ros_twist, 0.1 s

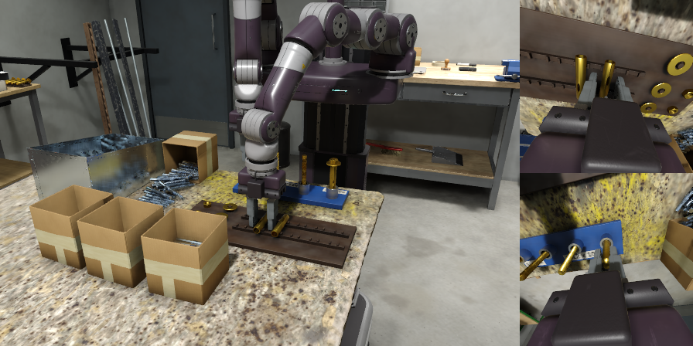R 348 -120 100, 1 0 -100, 1 -100 0, 15. L 542 -8 27, 0 0 -100, 0 -100 0, 35. Base. Camera 1328 311 509, -85 -35 -39, -37 93 -2

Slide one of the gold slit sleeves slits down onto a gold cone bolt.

right_twist: {linear: {x: 0.000, y: 0.000, z: 0.000}, angular: {x: 0.00, y: 0.00, z: 0.00}}
right_gripper: {position: 0.000}
left_twist: {linear: {x: 0.000, y: 0.000, z: 0.000}, angular: {x: 0.00, y: 0.00, z: 0.00}}
left_gripper: {position: 0.035}
cmd_vel: {linear: {x: 0.000, y: 0.000}, angular: {z: 0.00}}
